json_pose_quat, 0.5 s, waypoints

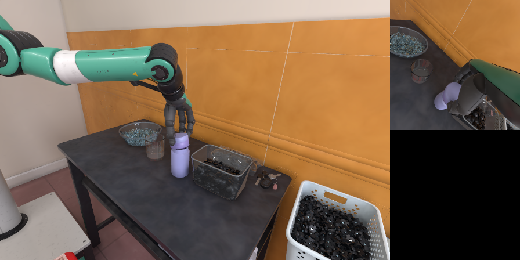R 571 481 149, 4 -6 -100, -25 97 -7, 56, tips 21 18 153, 30 95 155, 5 94 154. Camera 980 58 428, -57 72 -40, 77 63 3
{"arm": {"position": [0.571, 0.481, 0.149], "rotation": [0.017, -0.127, 0.991, -0.033], "gripper": 0.056, "thumb": [0.021, 0.018, 0.153], "index": [0.030, 0.095, 0.155], "middle": [0.005, 0.094, 0.154]}}

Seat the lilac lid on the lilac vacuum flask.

{"arm": {"position": [0.579, 0.481, 0.144], "rotation": [-0.038, -0.129, 0.991, -0.025], "gripper": 0.041, "thumb": [0.023, 0.050, 0.146], "index": [0.029, 0.073, 0.150], "middle": [0.006, 0.083, 0.152]}}
